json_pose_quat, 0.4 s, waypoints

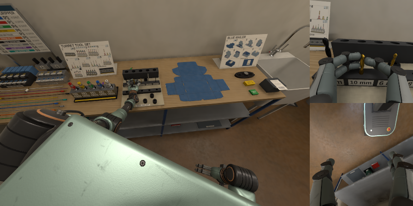R 226 -258 47, 1 0 -100, 1 100 0, 126, tips 0 -75 146, 12 74 147, -12 74 147. L 664 488 71, 87 50 -5, 50 -87 0, 7, tips 0 15 130, 12 -9 131, -12 -10 131. Base. Head 24 57. Camera 116 29 737, 50 23 -84, 41 -91 0
{"right": {"position": [0.226, -0.258, 0.047], "rotation": [0.004, 0.003, 1.000, 0.000], "gripper": 0.126, "thumb": [0.000, -0.075, 0.146], "index": [0.012, 0.074, 0.147], "middle": [-0.012, 0.074, 0.147]}, "left": {"position": [0.664, 0.488, 0.071], "rotation": [0.178, -0.701, -0.187, -0.665], "gripper": 0.007, "thumb": [0.000, 0.015, 0.130], "index": [0.012, -0.009, 0.131], "middle": [-0.012, -0.010, 0.131]}, "base": [0.000, 0.000, 0.000], "head": [0.425, 0.989]}

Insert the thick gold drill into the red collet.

{"left": {"position": [0.664, 0.488, 0.078], "gripper": 0.000, "thumb": [0.000, 0.011, 0.128], "index": [0.012, -0.006, 0.130], "middle": [-0.012, -0.007, 0.129]}, "head": [0.423, 0.989]}
